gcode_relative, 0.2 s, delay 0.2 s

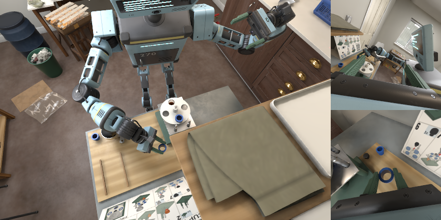R 651 -56 126, 30 64 -71, 91 -42 0, 40. L 340 325 474, 31 -95 -7, -90 -31 31, 110. Base. Camera 849 -69 900, -46 7 -89, 17 99 0

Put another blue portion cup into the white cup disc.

T1 G91 G1 X-30.3 Y1.0 Z32.2 A0.4 B0.2 C-3.4 S33.8
